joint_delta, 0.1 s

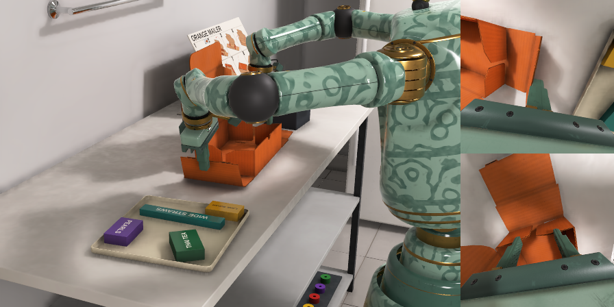R joints 103 29 -98 91 118 -96 1, 546 -124 82, 3 2 -100, -100 -1 -3, 64. L joints 100 54 -99 99 120 -77 68, 528 235 67, 4 -30 -95, -6 95 -31, 0. Torso joints 235. Base. Camera -158 1545 632, 40 -85 -34, -90 -43 1

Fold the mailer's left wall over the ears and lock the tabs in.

R483495497482494506484504 L485526533524495557460500 T499 B500500500
